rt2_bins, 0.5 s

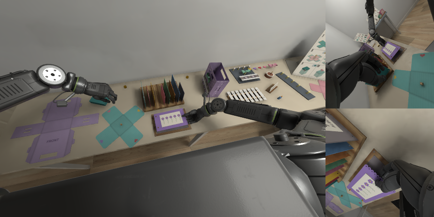R 364 -187 848, 5 99 -16, 10 -16 -98, 0, tips 15 38 101, 19 48 103, 4 47 101, -10 55 102, -23 57 92. L 440 164 1004, 10 -14 -98, 16 98 -13, 11, tips 12 -27 105, 20 -51 106, 5 -51 105, -8 -34 55, -18 -33 50. Base. Head -12 60. Camera 118 -14 1422, 49 -10 -87, -20 -98 0

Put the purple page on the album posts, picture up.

0 128 128 128 125 129 128 255 128 128 128 128 128 128 128 128 128 128 128 128 128 128 128 128 128 128 128 128 128 220 128 128 128 128 128 128 128 128 128 128 128 128 128 128 128 128 128 128 128 128
